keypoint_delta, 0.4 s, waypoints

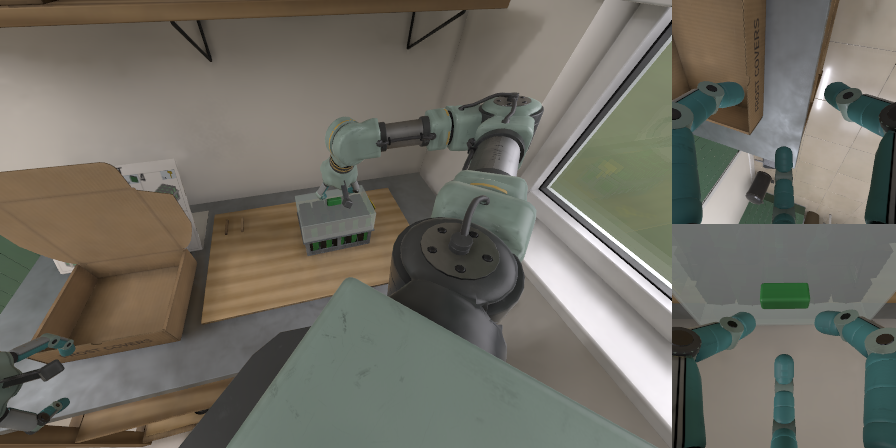R -5 466 559, -13 88 45, -94 -25 21, 46, tips 0 -35 147, 32 19 147, -18 10 143. L -473 471 76, -16 95 28, 72 31 -63, 75, tips 0 46 147, 39 -23 147, -39 -23 147. Base. Head -57 48. Camera 688, 0 74 67, 100 0 0

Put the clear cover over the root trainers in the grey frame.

R510419464531509493469492507t500487500i509505500m477513503 L499499499506502497499501504t500501500i500500500m500500500 B500500500 E500500
